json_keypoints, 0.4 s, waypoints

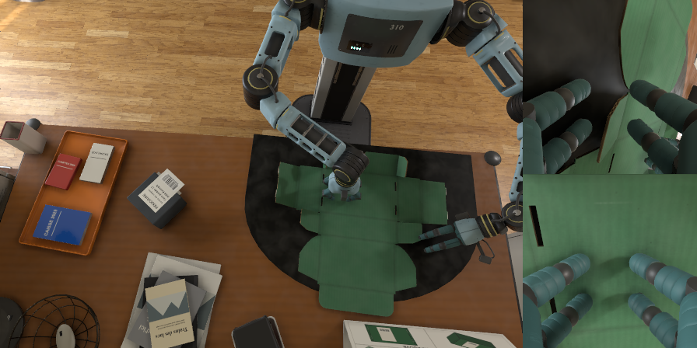R 521 -36 23, 0 10 -100, -1 100 10, 29, tips 19 -23 131, 19 23 131, -19 23 131, -19 -23 131. L 641 218 33, 30 -74 -61, 23 -56 79, 29, tips 19 23 131, 19 -23 131, -19 -23 131, -19 23 131. Base. Camera 835 -219 980, -34 -6 -94, -13 99 -2
{"right": {"points": [521.5, -47.9, 142.3, 521.4, -60.7, 20.5, 521.1, -11.6, 25.3], "thumb": [18.6, -22.8, 131.0], "index": [18.6, 22.9, 130.8], "middle": [-18.6, 23.5, 130.7], "ring": [-18.6, -22.8, 130.8]}, "left": {"points": [605.0, 305.8, 105.7, 646.7, 203.7, 52.3, 635.3, 231.4, 13.2], "thumb": [18.6, 22.8, 130.8], "index": [18.6, -22.7, 131.4], "middle": [-18.6, -23.0, 130.9], "ring": [-18.6, 23.0, 131.2]}, "base": [0.0, 0.0, 0.000]}

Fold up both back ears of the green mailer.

{"right": {"points": [521.4, -48.2, 137.2, 521.0, -60.7, 15.3, 520.7, -11.3, 20.3], "thumb": [18.6, -23.2, 131.3], "index": [18.6, 24.0, 130.4], "middle": [-18.6, 23.7, 130.4], "ring": [-18.6, -23.4, 131.0]}, "left": {"points": [602.0, 276.4, 122.7, 645.5, 169.3, 81.9, 635.7, 193.3, 39.1], "thumb": [18.6, 23.1, 131.1], "index": [18.6, -22.7, 130.2], "middle": [-18.6, -22.6, 131.1], "ring": [-18.6, 24.1, 130.9]}, "base": [0.2, 0.2, 0.000]}
